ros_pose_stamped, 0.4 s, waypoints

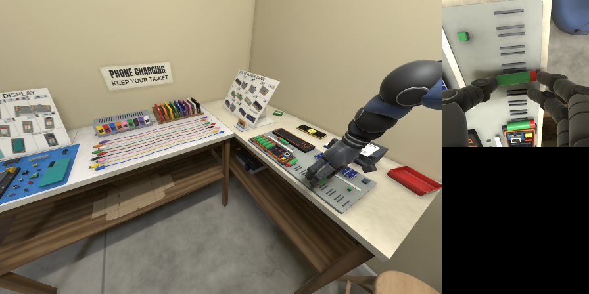R 633 -174 42, 8 11 -99, -69 73 3, 53, tips 0 -39 176, 15 42 178, -15 31 176. Camera 136 28 475, 74 31 -60, 38 -92 -1
pose: {position: {x: 0.6327, y: -0.1743, z: 0.0416}, orientation: {x: -0.367, y: 0.928, z: 0.038, w: 0.056}}
gripper: {position: 0.0528}
thumb: {thumb_x: 0.0000, thumb_y: -0.0385, thumb_z: 0.1759}
index: {index_x: 0.0152, index_y: 0.0425, index_z: 0.1782}
middle: {middle_x: -0.0152, middle_y: 0.0311, middle_z: 0.1764}

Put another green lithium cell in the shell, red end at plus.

pose: {position: {x: 0.6567, y: -0.1429, z: 0.0672}, orientation: {x: -0.571, y: 0.820, z: 0.015, w: 0.042}}
gripper: {position: 0.0368}
thumb: {thumb_x: 0.0000, thumb_y: -0.0289, thumb_z: 0.1742}
index: {index_x: 0.0152, index_y: 0.0300, index_z: 0.1764}
middle: {middle_x: -0.0152, middle_y: 0.0285, middle_z: 0.1763}
